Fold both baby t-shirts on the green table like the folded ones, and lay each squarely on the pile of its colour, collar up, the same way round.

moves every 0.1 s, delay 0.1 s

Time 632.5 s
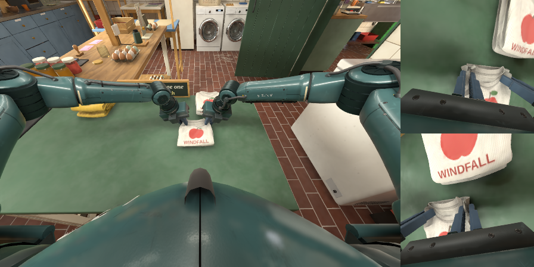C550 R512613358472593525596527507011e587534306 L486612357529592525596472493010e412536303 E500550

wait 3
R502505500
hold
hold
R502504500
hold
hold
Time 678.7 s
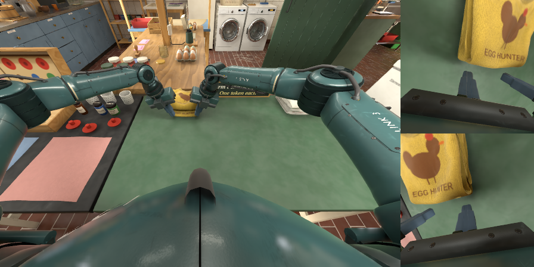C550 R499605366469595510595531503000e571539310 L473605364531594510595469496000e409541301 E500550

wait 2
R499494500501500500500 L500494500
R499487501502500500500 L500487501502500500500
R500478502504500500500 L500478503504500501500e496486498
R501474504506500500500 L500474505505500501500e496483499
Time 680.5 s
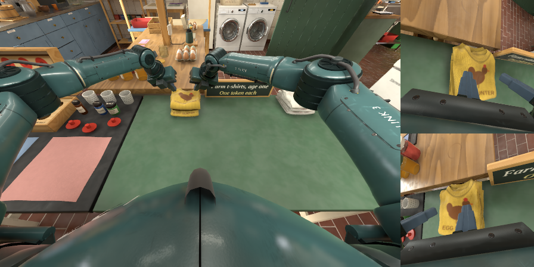C550 R498590396466578553594528519000e564536310 L474589395531582548595473484000e418537306 E500550

R500510518507500500500 L500510518506500500500
R500510511504500500500 L500510511504500500500
R500506505 L500506505
hold
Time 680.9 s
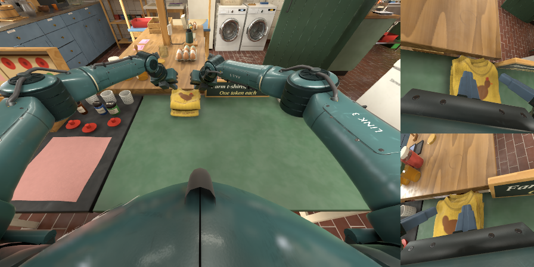C550 R498594403466573559594527522000e560541310 L474593402531578554595475482000e422541307 E500550

R500500500 L500500500
hold
hold
R500502500501500500500 L500501500500500499500
R499503500 L500503499
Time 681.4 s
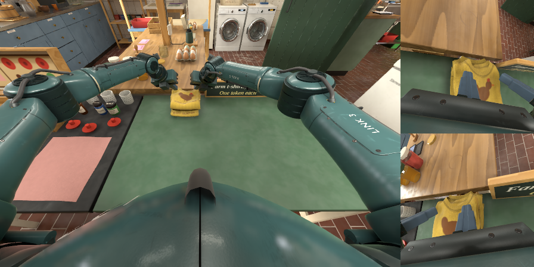C550 R498594403466573559594527522000e560541310 L474593403531578554595475482000e422541307 E500550

R499504500 L500504499500501498500
R498505499 L500505499
R498505499 L499506500500501498500
R498505500501500500500 L499505500500502498500
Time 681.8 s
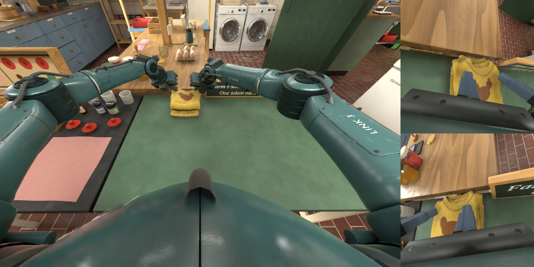C550 R497596403466573559594526522000e559542310 L474595402533578554594473481000e421543306 E500550

R498505500 L499505500500502498500
R498505499 L499505499500501498500
R499504499 L500504499
R500503500 L500503500
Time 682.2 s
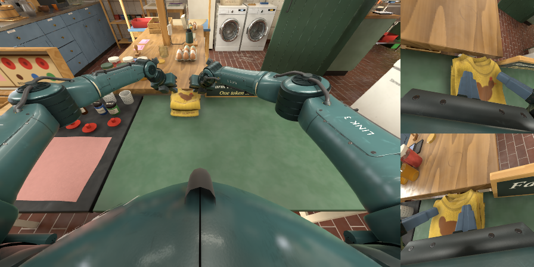C550 R496598403466572560594526522000e559543310 L474597402537577553593470479000e420545306 E500550

R500502500
R500502500 L500502500
R500503500 L500502500
R500503500 L500503500
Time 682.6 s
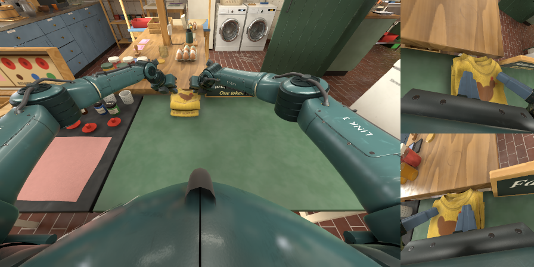C550 R496599403466572560594526522000e558543310 L474598402537576553593470479000e421545306 E500550

R499502500 L500503500
R500502500 L500503500
R500502500
R500502500 L500502500
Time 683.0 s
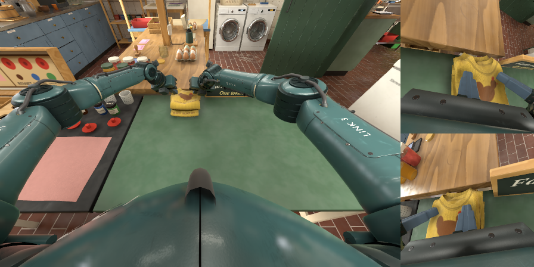C550 R496600403466572560594526522000e558544310 L474599402537576553593470479000e421546306 E500550

R500502500 L500503500
R500503500 L500504500
R500503500
R500503500 L500503500
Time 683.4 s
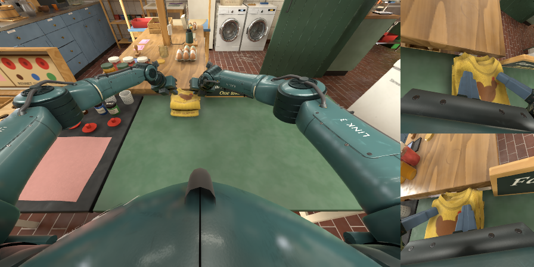C550 R496601403466572560594526522000e558545310 L474600402537576553593470479000e421546306 E500550

R500499500 L500500500
hold
hold
hold
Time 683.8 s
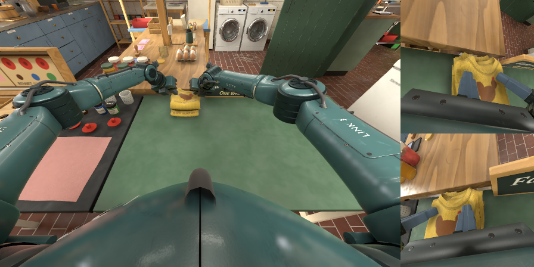C550 R496601403466572560594526522000e558544310 L474600402537576553593470479000e421546306 E500550

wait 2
R500501501
hold
R500502500
R500502500
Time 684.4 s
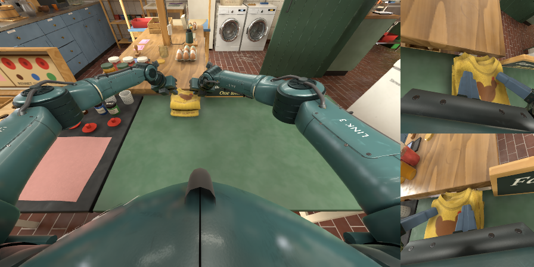C550 R496601403466572560594526522000e558545310 L474600402537576553593470479000e421546306 E500550

hold
R500502500
hold
R500503500
hold
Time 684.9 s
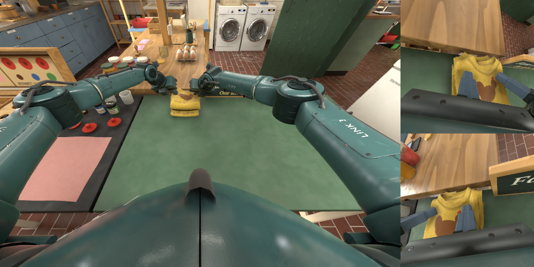C550 R496601403466572560594526522000e558545310 L474600402537576553593470479000e421546306 E500550

R500500500
hold
hold
L500500500
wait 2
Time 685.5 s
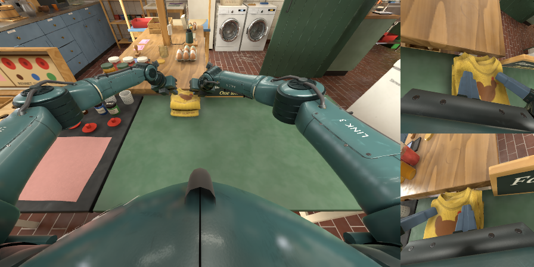C550 R496601403466572560594526522000e558545310 L474600402537576553593470479000e421546306 E500550

hold
R500501501 L500501501
R500501503 L500501503
R500501503 L501501503
R500501503 L501501503
R501501504 L501501503
